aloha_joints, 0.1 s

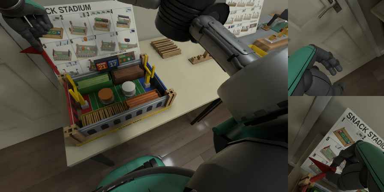R joints 104 8 -81 83 59 -90 73, 553 91 237, 0 0 -100, 100 0 0, 0, tips 22 40 125, 21 60 126, 7 43 74, -10 40 66, -22 39 60. L joints 95 104 -59 120 95 -78 19, 401 420 292, -2 -2 -100, -100 0 2, 22, tips 15 -28 124, 24 -65 126, 6 -65 126, -10 -40 66, -21 -39 59. Torso joints 223. Base. Head -26 48. Camera 134 -34 461, 48 -29 -82, -43 -90 7
[1.650, 1.820, -1.036, 2.099, 1.650, -1.361, 0.324, 0.23, 0.015, -0.028, 0.124, 0.024, -0.065, 0.126, 0.006, -0.065, 0.126, -0.010, -0.040, 0.066, -0.021, -0.039, 0.059, 1.815, 0.132, -1.413, 1.452, 1.021, -1.578, 1.274, 0.00, 0.022, 0.040, 0.125, 0.021, 0.060, 0.126, 0.007, 0.043, 0.074, -0.010, 0.040, 0.066, -0.022, 0.039, 0.060, 0.223, 0.000, 0.000, 0.000, -0.454, 0.837]

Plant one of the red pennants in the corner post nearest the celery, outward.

[1.649, 1.819, -1.037, 2.099, 1.648, -1.361, 0.324, 0.23, 0.015, -0.028, 0.124, 0.024, -0.065, 0.126, 0.006, -0.065, 0.126, -0.011, -0.040, 0.066, -0.021, -0.039, 0.059, 1.810, 0.145, -1.419, 1.473, 1.009, -1.565, 1.272, 0.00, 0.022, 0.049, 0.122, 0.021, 0.053, 0.124, 0.006, 0.043, 0.074, -0.010, 0.041, 0.066, -0.021, 0.039, 0.059, 0.223, 0.000, 0.000, 0.000, -0.454, 0.837]
